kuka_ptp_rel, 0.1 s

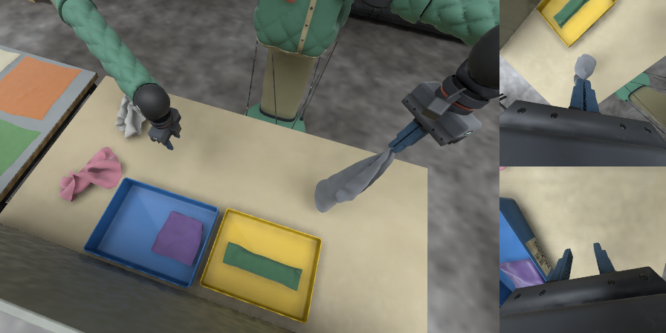R joints 92 57 -103 116 85 -79 -29, 688 -270 144, 0 -1 -100, -100 2 0, 40. L joints 94 67 -72 121 96 -95 2, 663 325 431, 21 -13 -97, -79 -60 -10, 2. Torso joints 718. Base. Camera 988 84 847, -39 -9 -92, -31 95 4

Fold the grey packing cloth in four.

L: PTP_REL {A1 0.06, A2 -1.37, A3 0.32, A4 0.61, A5 -0.20, A6 0.40, A7 5.23}
L: GRIP(0.0)
